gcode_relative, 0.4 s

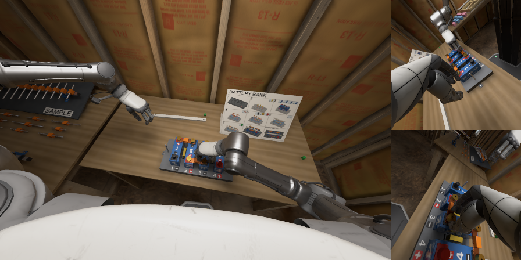R 379 -16 143, 1 -1 -100, 27 96 -1, 27, tips 15 29 134, 25 71 135, 7 73 136, -11 45 67. L 506 298 263, 0 0 -100, 20 98 0, 28, tips 15 -28 134, 26 -72 135, 7 -73 135, -11 -44 71. Base. Head 5 55. Camera 127 7 761, 57 5 -82, 9 -100 0

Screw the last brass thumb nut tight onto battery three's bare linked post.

T1 G91 G1 X-0.5 Y0.5 Z-0.5 A0.1 B0.1 C45.6 S27.6
T1 M100 (index) 1.0 0.8 -0.2
T1 M100 (ring) 0.0 -0.9 1.8
T2 G91 G1 X-0.2 Y0.4 Z0.0 A0.0 B0.0 C0.0 S28.3
